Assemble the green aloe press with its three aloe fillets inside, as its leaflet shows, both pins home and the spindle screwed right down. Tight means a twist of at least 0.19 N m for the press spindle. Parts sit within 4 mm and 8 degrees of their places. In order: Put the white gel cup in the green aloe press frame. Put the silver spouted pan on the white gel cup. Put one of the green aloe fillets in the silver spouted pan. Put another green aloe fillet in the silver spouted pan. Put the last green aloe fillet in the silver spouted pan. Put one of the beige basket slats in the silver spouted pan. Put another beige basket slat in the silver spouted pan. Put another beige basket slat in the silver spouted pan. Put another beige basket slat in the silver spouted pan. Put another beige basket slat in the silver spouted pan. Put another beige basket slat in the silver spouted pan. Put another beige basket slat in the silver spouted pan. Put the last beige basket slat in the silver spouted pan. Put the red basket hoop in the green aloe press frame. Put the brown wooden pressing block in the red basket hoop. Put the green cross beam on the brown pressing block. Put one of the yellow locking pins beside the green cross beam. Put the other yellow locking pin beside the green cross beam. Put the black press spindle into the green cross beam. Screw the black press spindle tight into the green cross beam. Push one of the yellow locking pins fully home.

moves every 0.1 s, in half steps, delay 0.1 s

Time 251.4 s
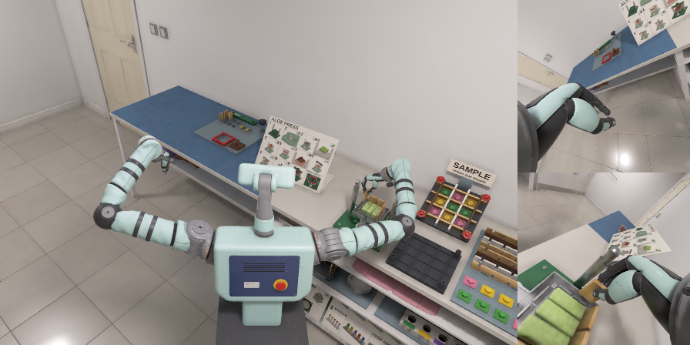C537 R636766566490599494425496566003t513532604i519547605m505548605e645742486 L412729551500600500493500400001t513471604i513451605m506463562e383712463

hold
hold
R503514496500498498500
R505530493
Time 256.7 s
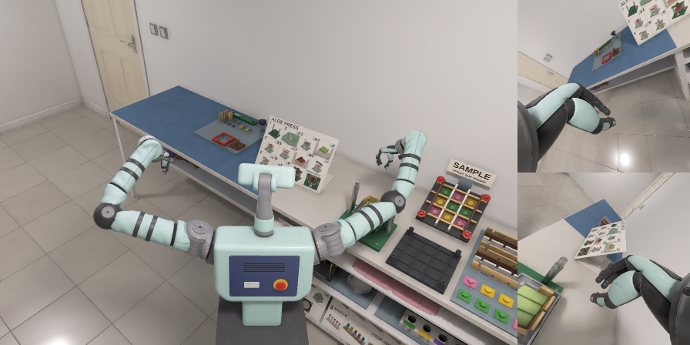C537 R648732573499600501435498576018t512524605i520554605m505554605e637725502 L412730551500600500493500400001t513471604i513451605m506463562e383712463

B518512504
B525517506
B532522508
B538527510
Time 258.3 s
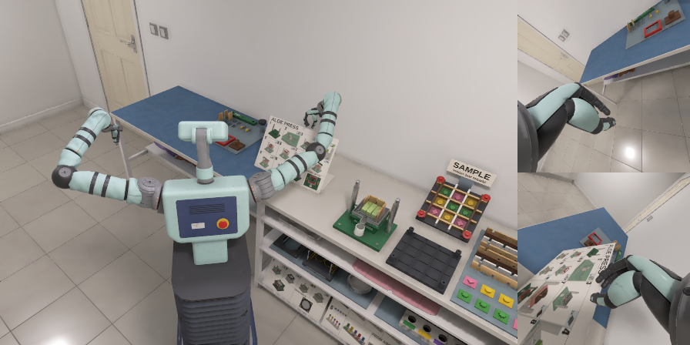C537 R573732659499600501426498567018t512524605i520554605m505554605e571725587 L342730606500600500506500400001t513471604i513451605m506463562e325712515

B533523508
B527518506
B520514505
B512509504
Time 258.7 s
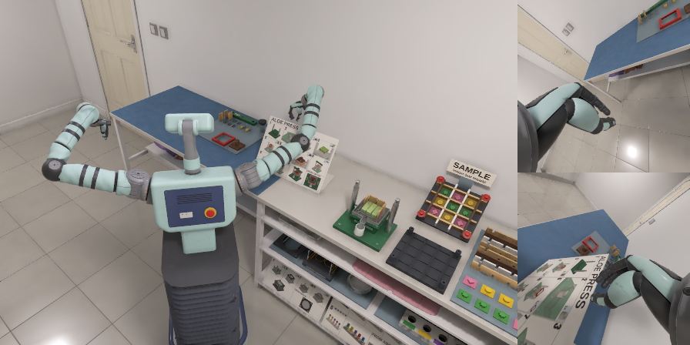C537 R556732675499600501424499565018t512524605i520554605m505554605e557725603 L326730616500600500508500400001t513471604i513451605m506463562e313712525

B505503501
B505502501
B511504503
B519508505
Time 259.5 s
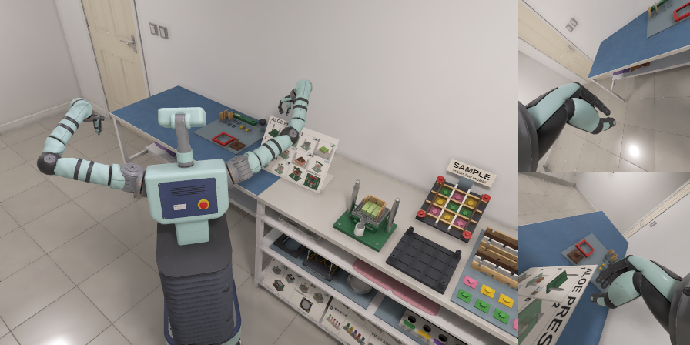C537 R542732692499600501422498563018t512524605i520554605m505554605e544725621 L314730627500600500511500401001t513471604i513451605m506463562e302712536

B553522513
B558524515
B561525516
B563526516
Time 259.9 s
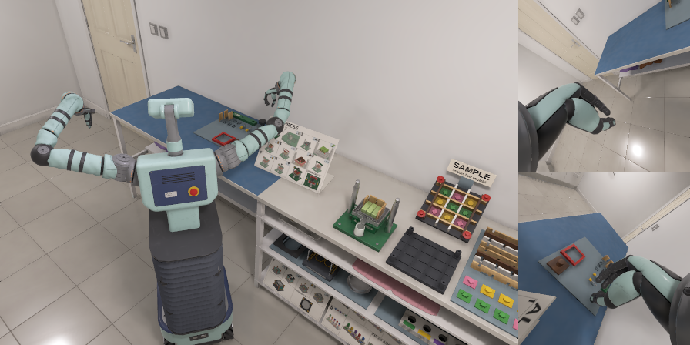C537 R522732717498600501420498560018t512524605i520554605m505554605e526725645 L297729642500600500515500401001t513471604i513451605m506463562e288712551

B564527516
B563527516
B561526516
B559524516
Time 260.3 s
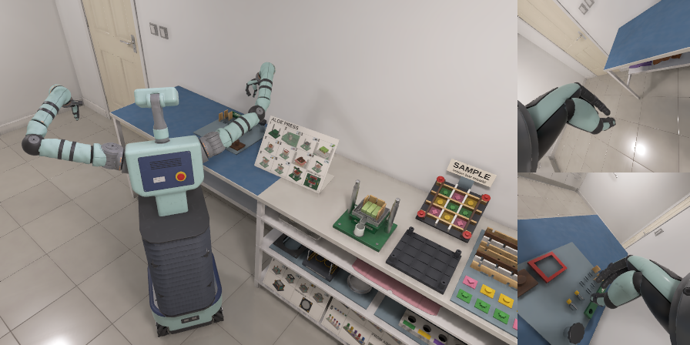C537 R495732746499600501417498556018t512524605i520554605m505554605e504725674 L274730660500600500520500402001t513471604i513451605m506463562e271712568

B557523515
B552521513
B546519511
B540516510
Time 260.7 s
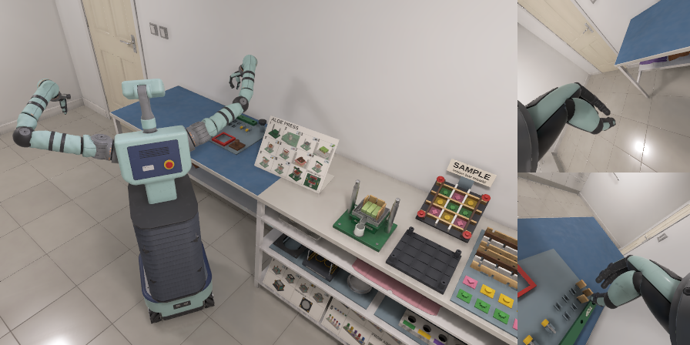C537 R470732771499600501414499552018t512524605i520554605m505554605e482725699 L253730675500600500525500403001t513471604i513451605m506463562e254712583

B532513509
B525510507
B517507504
B508504502
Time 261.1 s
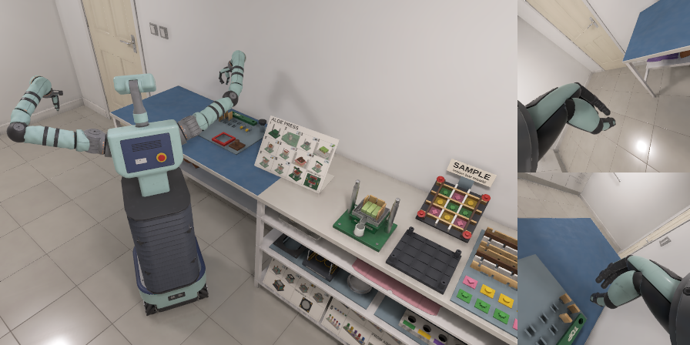C537 R455732785499600501413499549018t512524605i520554605m505554605e469725714 L240730683500600500527500404001t513471604i513451605m506463562e244712591

hold
hold
hold
hold
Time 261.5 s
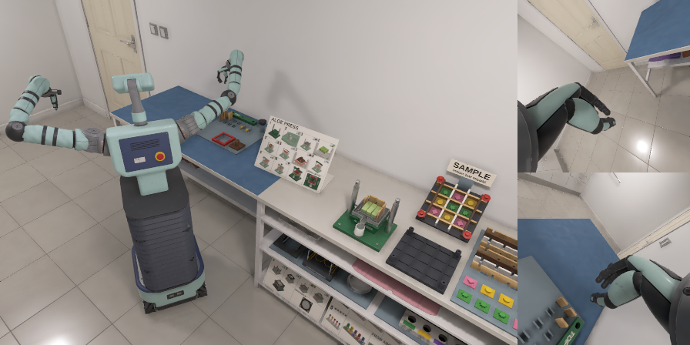C537 R453731786498600501413498549018t512524605i520554605m505554605e467725716 L239729684500600500528500404001t513471604i513451605m506463562e243712592

hold
hold
hold
hold
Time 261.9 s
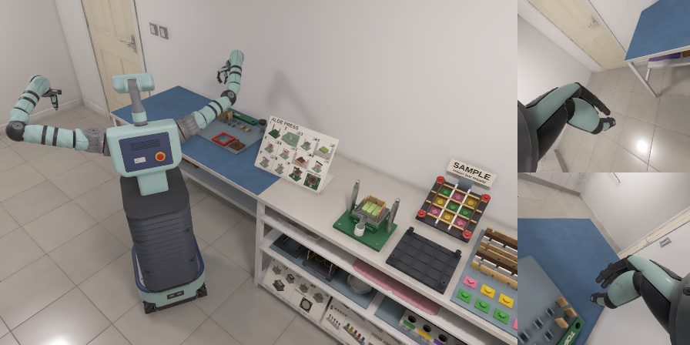C537 R453732787499600501413498549018t512524605i520554605m505554605e467725716 L239730684500600500528500404001t513471604i513451605m506463562e242712593

hold
R500500498
R502514502500502500500
R507532506502504498500
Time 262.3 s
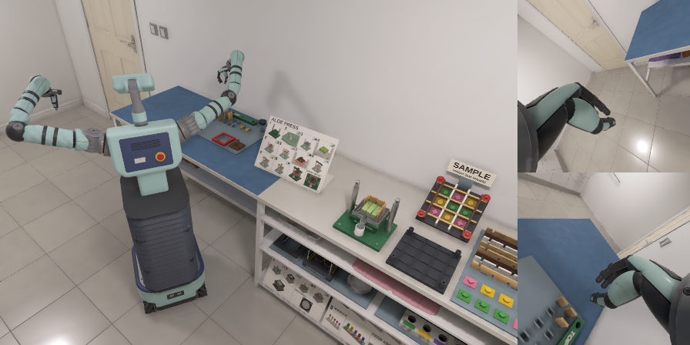C537 R453732787498600501413498549018t512524605i520554605m505554605e467725716 L239730684500600500528500404001t513471604i513451605m506463562e242712592

R512558511503506497500
R517580514505508497500
R519590517505510497500
R520592519505510495500
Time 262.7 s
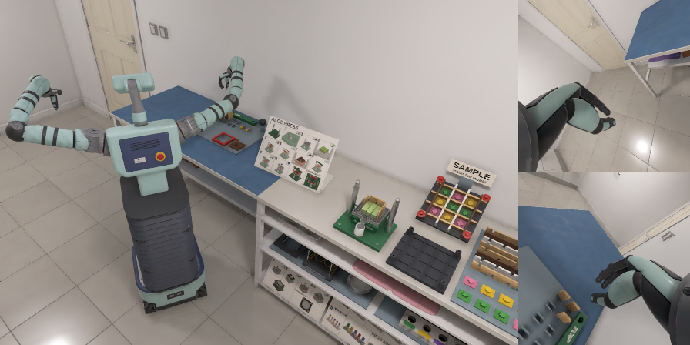C537 R456745789501600503415499553018t512524605i520554605m505554605e471732713 L239730684500600500528500404001t513471604i513451605m506463562e242712592

R518592520505508495500
R518592519505508497500
R516590518505510497500
R517586516505510495500
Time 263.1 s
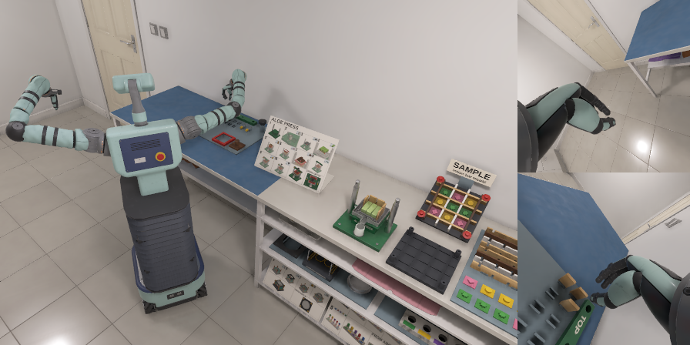C537 R460766794504600506419500559018t512524605i520554605m505554605e474742711 L239730684500600500528500404001t513471604i513451605m506463562e242712592

R512578511505508497500
R507566506
R502554500
R498546498500500498500
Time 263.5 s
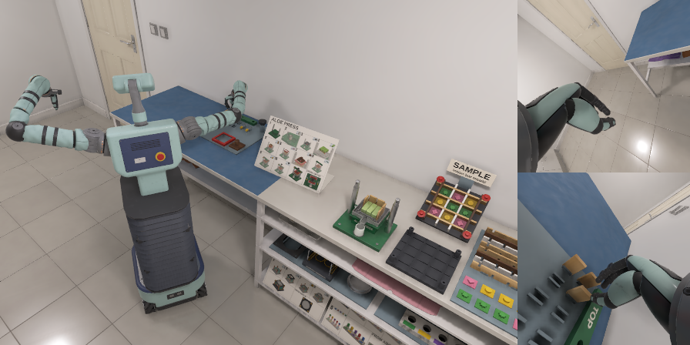C537 R463784798506600508422499563018t512524605i520554605m505554605e474750710 L239730684500600500528500404001t513471604i513451605m506463562e242712592

R498534498
R501522496
R501508496
hold
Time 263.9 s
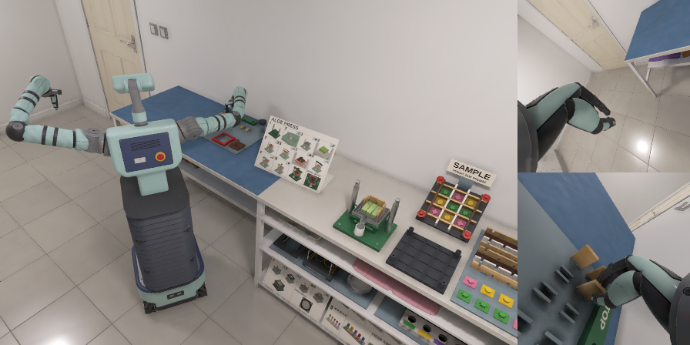C537 R463793798507599508422500563018t512524605i520554605m505554605e474755709 L239730684500600500528500404001t513471604i513451605m506463562e242712592

hold
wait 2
R498496500
hold
hold
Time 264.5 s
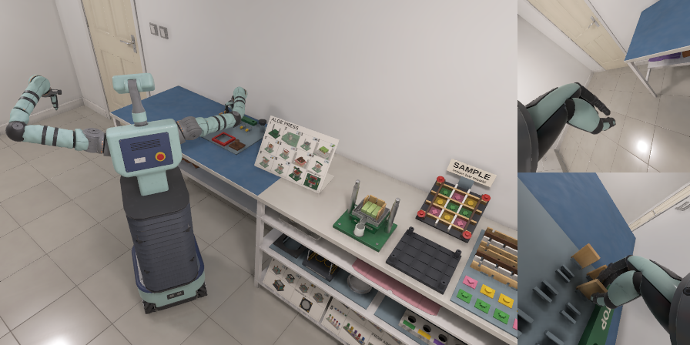C537 R463793798507599508422500563018t512524605i520554605m505554605e474755709 L239730684500600500528500404001t513471604i513451605m506463562e242712592

hold
Rt501507499i500495500m500496500
hold
Rt500506500i500495500m500496500
Rt500504500i500494500m500495500
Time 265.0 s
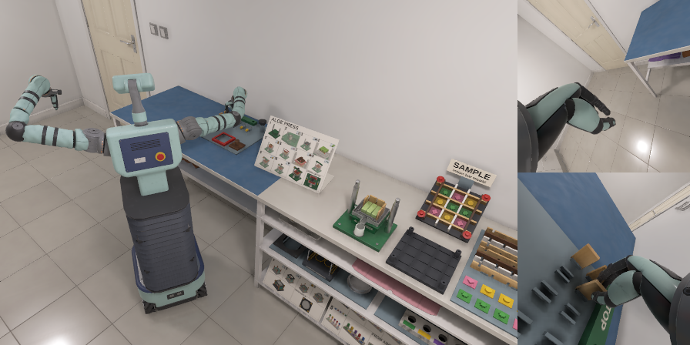C537 R463793798507599508422500563011t513528604i520551605m505552605e473755709 L239730684500600500528500404001t513471604i513451605m506463562e242712592

Rt500503500i500495500
Rt500499500i499497500m500495500
Rt500505498i499498499m500499499
Rt501512496i498496498m500497498
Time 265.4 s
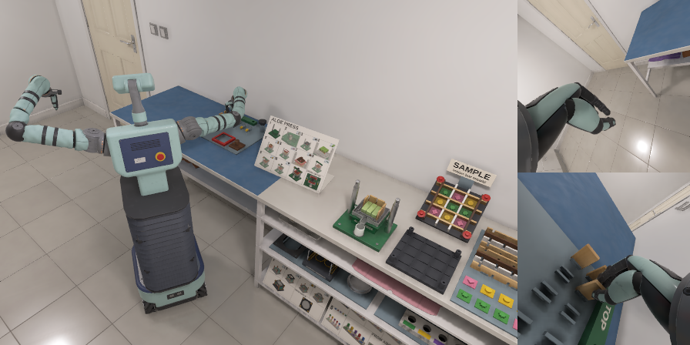C537 R463793798507599508422500563006t513529605i521547606m505548606e473755709 L239730684500600500528500404001t513471604i513451605m506463562e242712592

R501492496t502519493i498493497m500496497
R501484496m499494497
R500474498t502516494i499491497m499493497
R498464498t502515494
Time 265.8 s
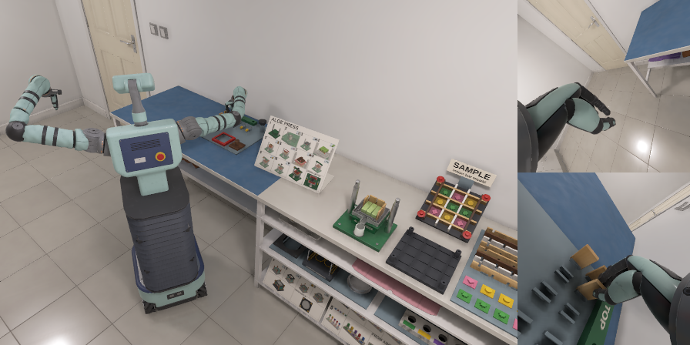C537 R463792798507599508422500563003t513532604i520547606m505548605e474754709 L239730684500600500528500404001t513471604i513451605m506463562e242712592

R499462496
R501470496
R500480498
hold
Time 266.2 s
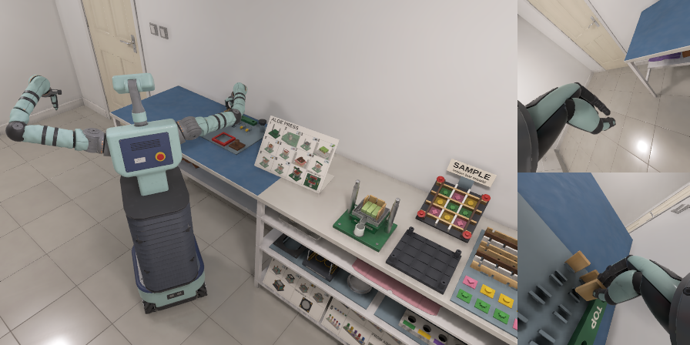C537 R463785798507599508422500563003t513532604i521547606m505548605e474751710 L239730684500600500528500404001t513471604i513451605m506463562e242712592

hold
hold
R500480490500498500500
R502458484500496500500
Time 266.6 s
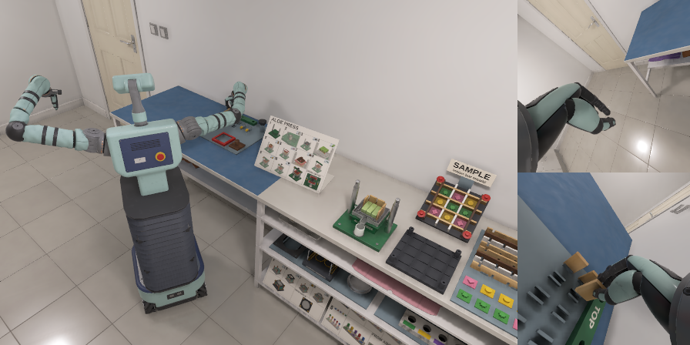C537 R463784798507599508422500563003t513532604i521547606m505548605e474751710 L239730684500600500528500404001t513471604i513451605m506463562e242712592

R502430474500494500500
R504410466500494502500
R504402464500494502500
R504398464500492502500
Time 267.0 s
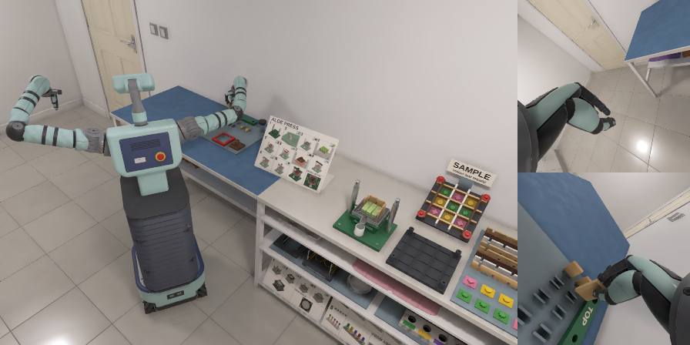C537 R463771793506599508420500560003t513532604i521547606m505548605e477744707 L239730684500600500528500404001t513471604i513451605m506463562e242712592

R503398462500492500500
R503398462500492500500
R505398462500492502500
R505400462500494502500
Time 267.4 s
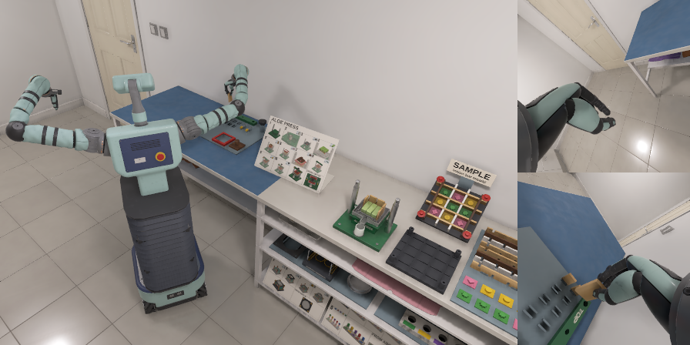C537 R464749786506599509417500555003t513532604i521547606m505548605e479733704 L239730684500600500528500404001t513471604i513451605m506463562e242712592

R504400464500494502500
R504404466500492502500
R502426472
R501450480500496500500
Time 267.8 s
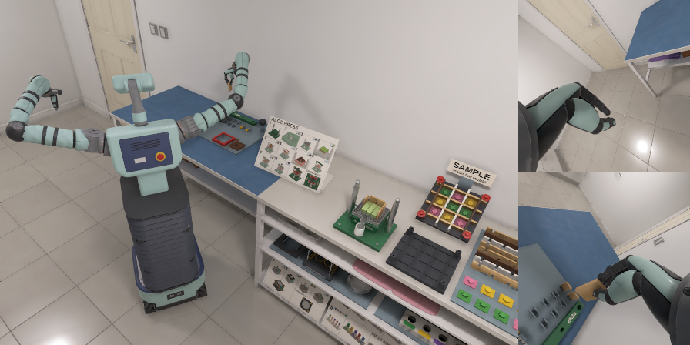C537 R465728778504599509414498551003t513532604i521547606m505548605e477724705 L239730684500600500528500404001t513471604i513451605m506463562e242712592

R501474488
hold
hold
hold
hold
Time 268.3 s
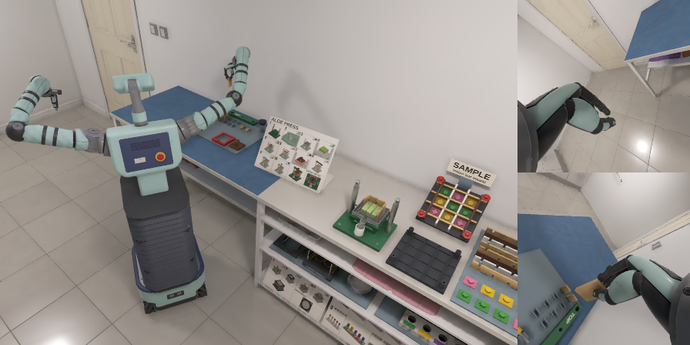C537 R465721776503599509413498549003t513532604i521547606m505548605e475721706 L239730684500600500528500404001t513471604i513451605m506463562e242712593

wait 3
B498499499
B491496494
B481492488
B471488482
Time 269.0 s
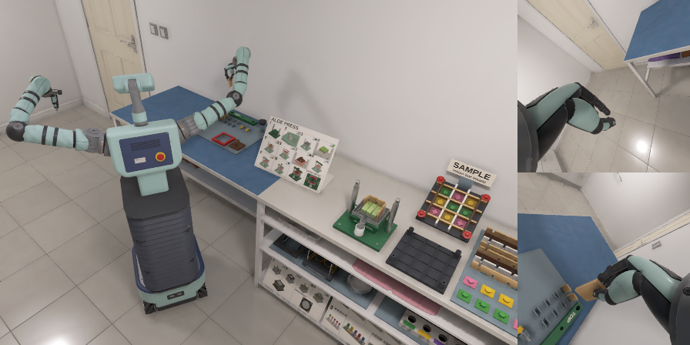C537 R466722775504600509413499550003t513532604i521547606m505548605e477721704 L240730685500600500527499404001t513471604i513451605m506463562e244712592

B462484476
B454481471
B447479467
B443478463
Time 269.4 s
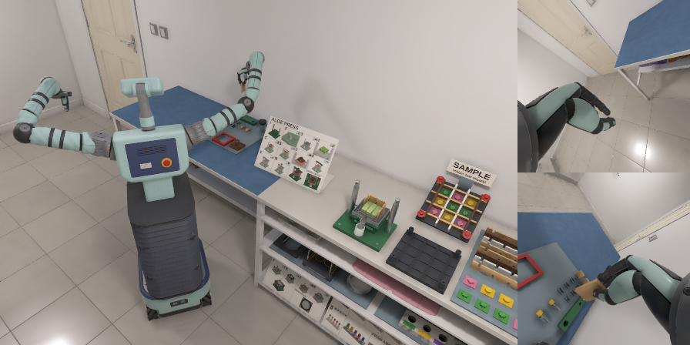C537 R490721754504599509417498556003t513532604i521547606m505548605e495721683 L258730680500600500520500402001t513471604i513451605m506463562e254712588

B440477461
B438476461
B439476462
B441476463
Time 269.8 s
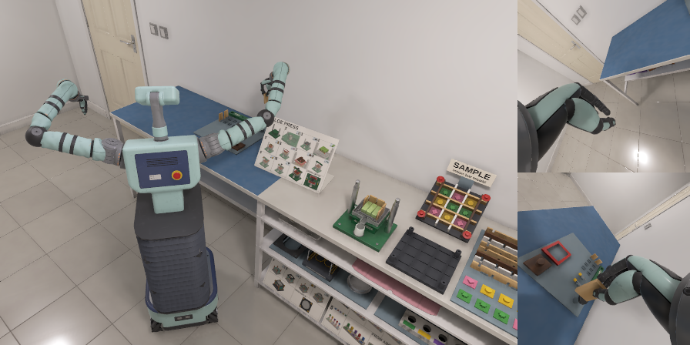C537 R524722719505599509424498565003t513532604i521547606m505548605e521721648 L285729672500600500509500400001t513471604i513451605m506463562e270712581

Rt502514495i497491496m500492496 B446478465
B452481469
B459483474
B467486479
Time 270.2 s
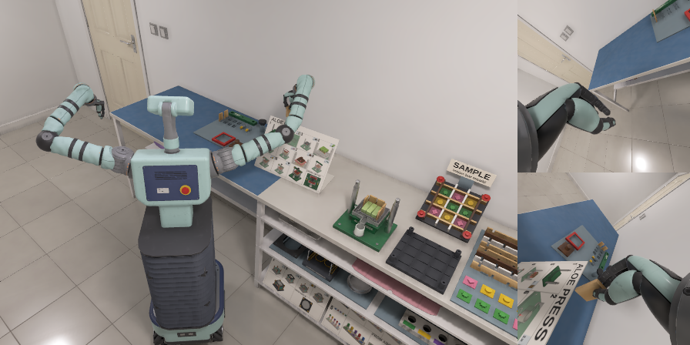C537 R552722682506599508431498573003t512532604i520547605m505548605e541721613 L309729661500600500498500400001t513471604i513451605m506463562e285712574

B476490485
B486495491
B494497496
B494494495
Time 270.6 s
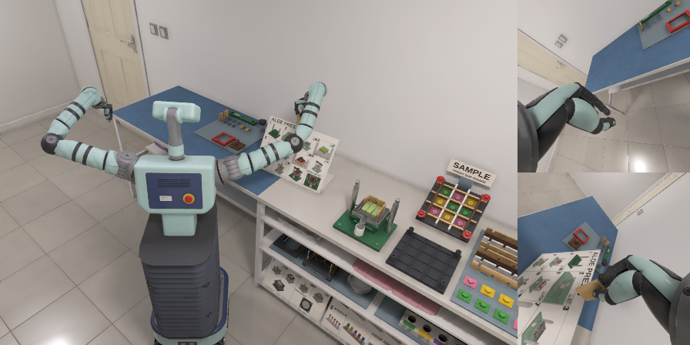C537 R563722664506599508435498576003t512532604i520547605m506548605e548721596 L320729655500600500493500400001t513471604i513451605m506463562e291712569

B488487488
B480479480
B472472474
B466466468
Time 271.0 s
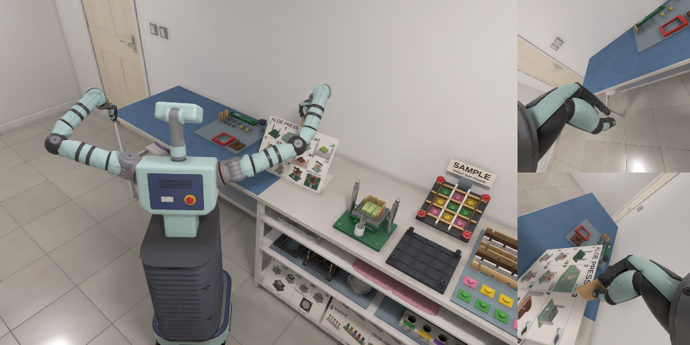C537 R571721656507599507438499578003t512532604i520547605m506548605e556721585 L327731656501600499489499401001t513471604i513451605m506463562e297712568

B461461463
B457457459
B454455457
B454455456
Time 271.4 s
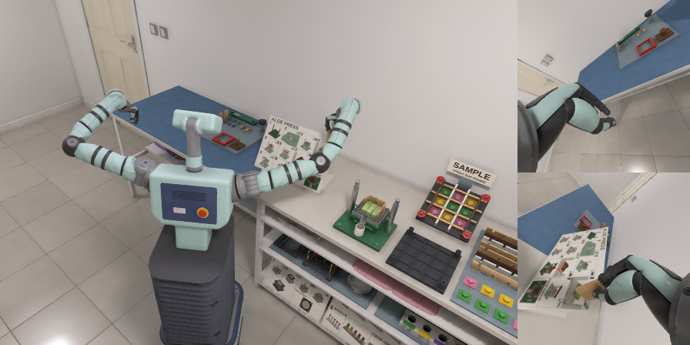C537 R600721621508599506447499585003t512532604i520547605m506548605e576721553 L358730647500600500478500402001t513471604i513451605m506463562e317712565

B454455457
B456456459
B459459461
B464464465
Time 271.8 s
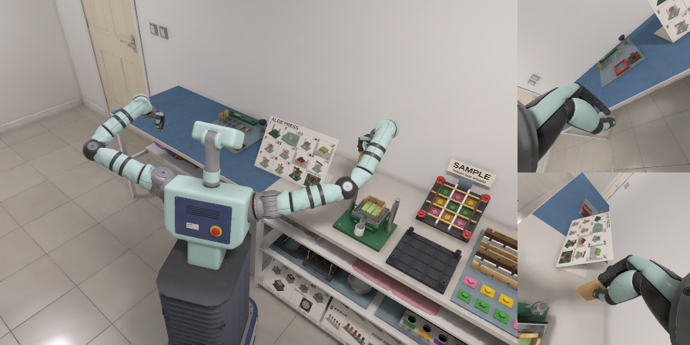C537 R629722576508599506458498591003t512532604i520547605m506548605e596721513 L392729634500600500466500406001t513471604i513451605m506463562e341712558

B470470471
B476477478
B484484485
B492492492
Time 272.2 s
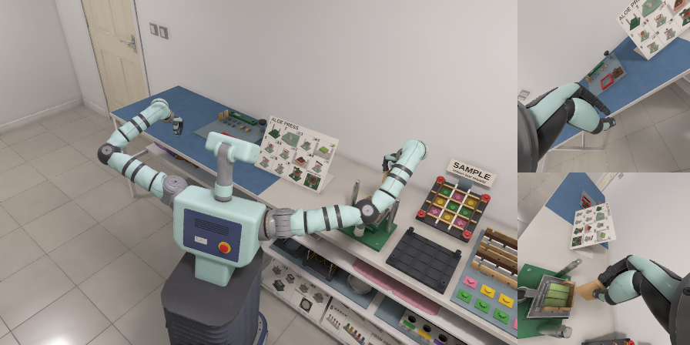C537 R644722543509600505467498594003t512532604i520547605m506548605e606721484 L414729622500600500458500409001t513471604i513451605m506463562e356712552

hold
hold
hold
hold
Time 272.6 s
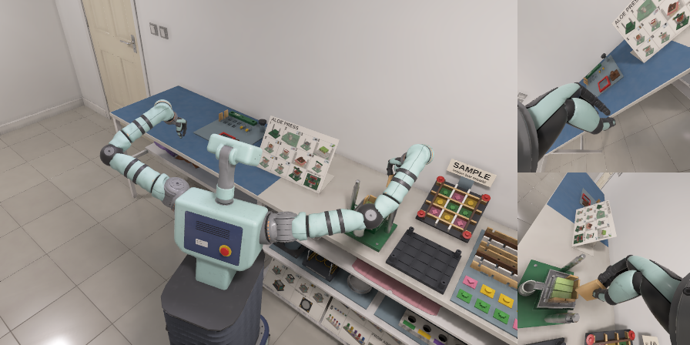C537 R646722539509600505468499595003t512532604i520547605m506548605e607721479 L417730622500600500456500410001t513471604i513451605m506463562e358712551

hold
hold
hold
hold
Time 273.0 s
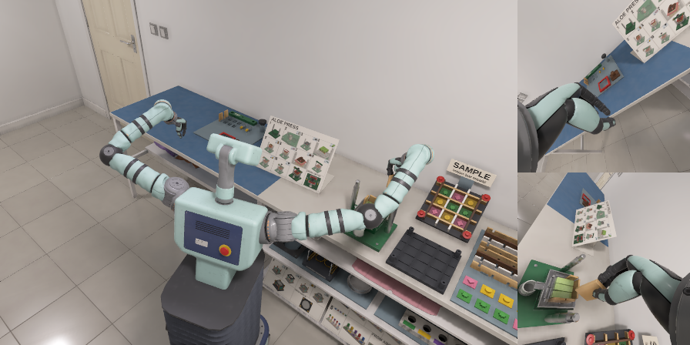C537 R646721538509599505468498595003t512532604i520547605m506548605e607721479 L417729621500600500456500410001t513471604i513451605m506463562e358712551

Ri499492497
hold
R492508502500496500500
R485524510501488502500
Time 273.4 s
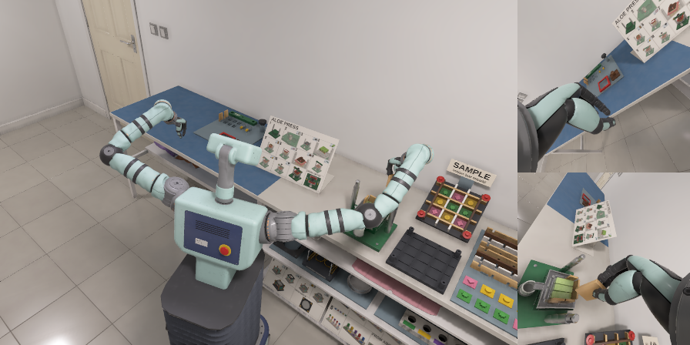C537 R646721539509599505468498595003t512532604i520547605m506548605e607721479 L417730621500600500456500410001t513471604i513451605m506463562e358712551

R475548525503478501500
R462570539503468501500
R456582545504464503500
R456586545504462503500
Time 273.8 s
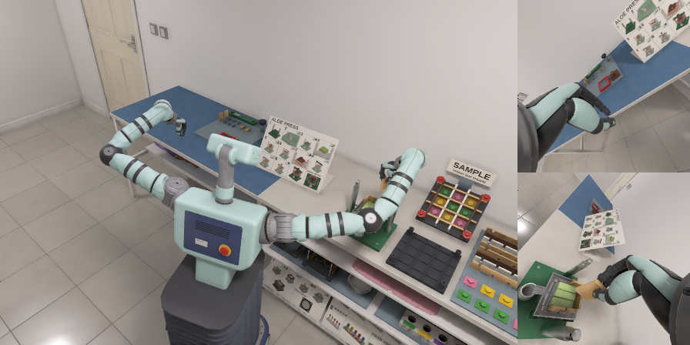C537 R641732545508599507454497589003t512532604i521547605m506548605e608727478 L417730621500600500456500410001t513471604i513451605m506463562e358712551

R458584544504462503500
R461578540504462503500
R470574528502472503500
R481570515501486502500
